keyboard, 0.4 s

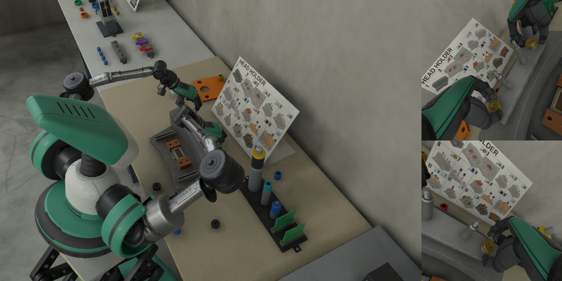R -3 1006 904, 1 100 0, 93 -1 38, 41, tips 15 19 125, 24 75 125, 7 75 125, -10 40 66, -21 39 59. L -96 1005 1089, 2 100 -1, -100 2 6, 25, tips 21 -26 124, 23 -64 125, 6 -67 125, -10 -43 56, -22 -42 51. Base. Camera 1168, 0 74 67, 100 1 0

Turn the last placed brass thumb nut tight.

R> r2 w1 L> r1 z13 thumb -3 10 0 index 0 -9 1 middle 0 -8 0 ring 0 1 2 little -1 1 1
